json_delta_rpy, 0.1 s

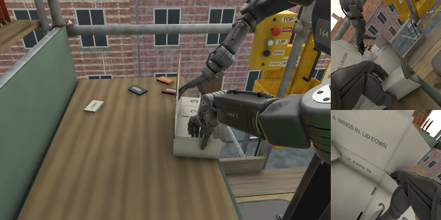R 408 -261 73, 6 25 -97, 97 -23 0, 81, tips 11 -22 97, 17 102 96, 3 101 98, -10 96 99, -24 94 81. L 425 -39 70, 12 8 -99, 6 99 8, 46, tips 12 -8 105, 18 -66 105, 4 -67 105, -11 -64 102, -23 -62 92. Base. Camera 605 507 559, -10 -83 -56, -99 11 1

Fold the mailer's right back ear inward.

{"right": {"position": {"x": -0.4, "y": -0.1, "z": 0.7}, "rotation": {"roll": -0.2, "pitch": 0.8, "yaw": -0.2}, "index": {"index_x": -0.1, "index_y": 1.1, "index_z": -0.9}}, "left": {"position": {"x": 0.2, "y": -0.1, "z": -0.5}, "grip": 0.38}}
